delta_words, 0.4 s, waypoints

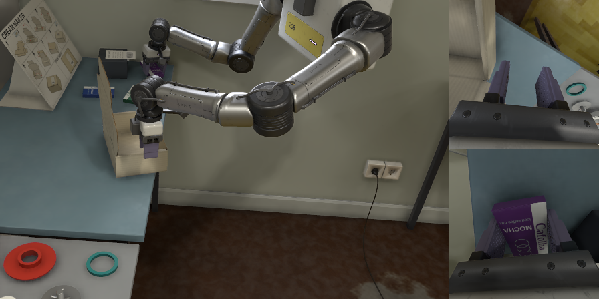R -190 935 1873, -11 99 4, -88 -7 -47, 58. L -130 825 1175, 0 100 0, 34 0 -94, 40. Base. Camera 965, 5 57 82, 100 -10 0

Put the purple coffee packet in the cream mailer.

R left 3 up 36 near 10 tipaway 7 tipleft 16 close 2 L right 0 B500500500
